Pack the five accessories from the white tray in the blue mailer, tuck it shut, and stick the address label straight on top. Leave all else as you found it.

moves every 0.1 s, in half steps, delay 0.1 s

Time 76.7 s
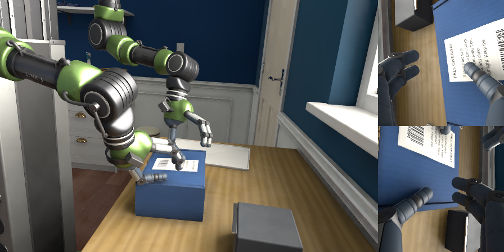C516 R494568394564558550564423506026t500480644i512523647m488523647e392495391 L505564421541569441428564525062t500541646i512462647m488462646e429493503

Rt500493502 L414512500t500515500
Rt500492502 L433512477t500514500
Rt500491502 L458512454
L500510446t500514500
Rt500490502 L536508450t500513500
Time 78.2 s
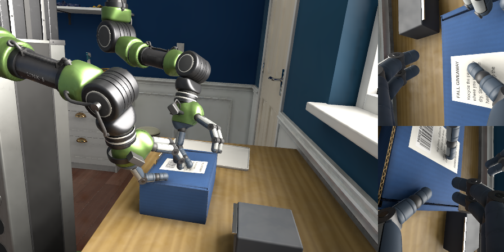C516 R495568394565557550563423506027t500478645i512523647m488523647e392495391 L516564410539570441426563525065t500544646i512462647m488462646e442496493

Lt500499500
Rt500484502
R494504500 L502492500t500501500
R494490500t500484502 L502466500
R492468498t500475501i500508500m500508500 L495442514t500509500i500492500m500492500
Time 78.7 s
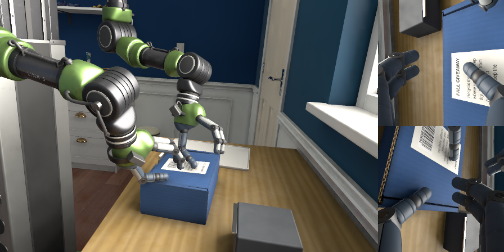C516 R495567394565558550564423506030t500476645i512523647m488523647e392495391 L517564411540570441427563525061t500541646i512462647m488462646e442496493

R490446494t500474500i500510500m500510500 L482426541t500506500
R487432481t500479499m500509500 L467428574
R480430463t500496499 L458440598
R476438449t500511500 L453452612
R473448441t500515500 L451460616
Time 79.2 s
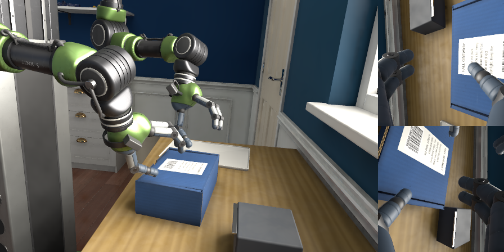C516 R493556390565557550563423506064t500451646i512532647m488533647e388494394 L512550423541570441427564526075t500547646i512455647m488455646e429493501

R475458445t500512500 L457466606
R480468453 L464474588
R487478469 L475482559
R493488482 L485490533
hold
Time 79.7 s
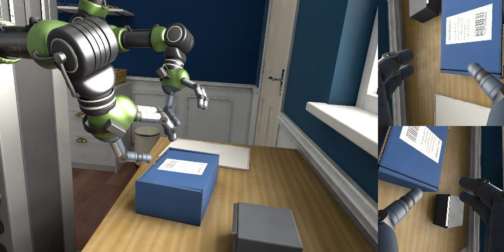C516 R489548380565557550563423506050t500466646i512533647m488533647e389494396 L504544442541569441428564525075t500547646i512455647m488455646e414489502

L498500504
hold
hold
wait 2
R496500502
hold
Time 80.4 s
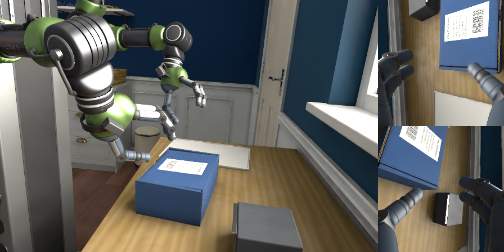C516 R489548380565557550563423506050t500466646i512533647m488533647e389494396 L504544443541570441428564525075t500547646i512455647m488455646e413489502

hold
hold
R490506508498508496500t500505500i500496500m500495500 L502504494t500496500i500504500m500505500
R479514519494516492500t500512500i500488500m500488500 L505508488500502500500i500505500
R465524532489528488500t500512500i500488500m500487500 L511512479500504500500t500495500i500505500m500505500
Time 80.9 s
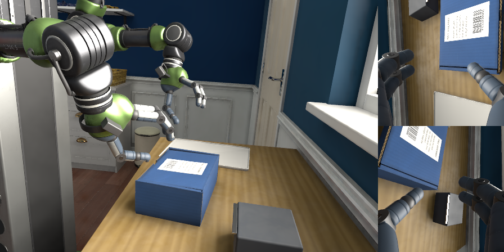C516 R487549381567557547562422505041t500471646i512529647m488528647e386493398 L504544442541570441428564526070t500544646i512457647m488458646e414489502

R456530540487534485500t500513500i500488500m500487500 L513516473500506500500t500495500i500505500m500504500
R450534544487540483500t500503499i500498499m500498499 L517520467500508500500t500498500i500502500m500502500
R448536546485540481500t500506498i500495499m500495499 L520524461500508500500t500494499i500505500m500505500
R450536544485540483500t500501500i500499500m500499500 L522526459500510500500t500498500i500502500m500502500
R452534540487538483500t500505499i500496499m500495499 L524526457500510500500i500501500m500501500
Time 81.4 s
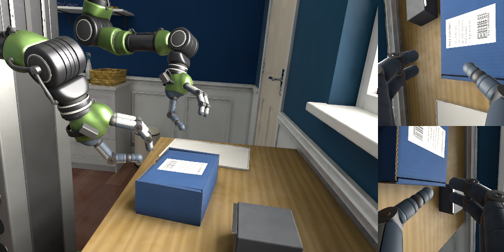C516 R478556389583552521554416497018t500482645i512518646m488517646e362485398 L508549435538570439429564529058t500538645i512463647m488463646e422492501

R458530536489536484500t500508498i500495499m500494498 L522524461500508500500t500501500i500499500m500499500
R463524532491530484500t500499500i500500501m500501500 L518520465500508500500
R467520530491528486500t500501500i500499500m500499500 L517518469500506500500
R469520529493526488500t500497502i500500501m500501501 L517518471500506500500
R473520531493524488500t500501500i500498500m500499500 L515518473500506500500
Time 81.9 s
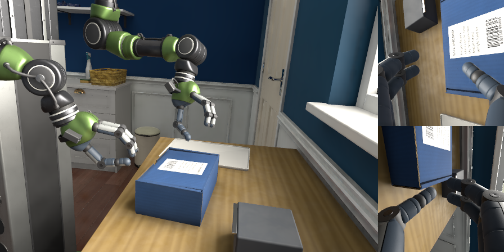C516 R470562396590544497544411493013t500485645i512516646m488515646e357480368 L512553427534570437431564533060t500539645i512462647m488462646e430494498

R475522533493524486500t500506498i500495499m500496499 L515516473500506500500
R480526537493524486500t500499500i500499500m500500501 L517518473500506500500
R491544556493526486500m500501501 L519520469500508500500
R506562580493524488500t500496502i500502501 L520526465500508500500
R522574597 L516528465
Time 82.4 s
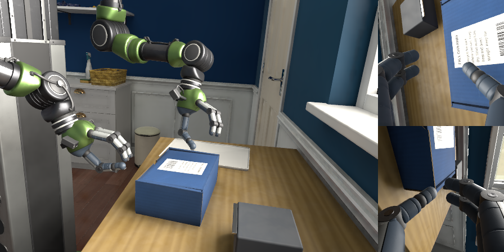C516 R467570405591536480534407491013t500484645i512514646m488514647e384487353 L516558420531570435433564537060t500539645i512462647m488462646e437495495

R535574599 L513530471500506500500
R544566586 L505528480
R547554568 L499526484
R546536542 L497522488
R539518522 L494518492
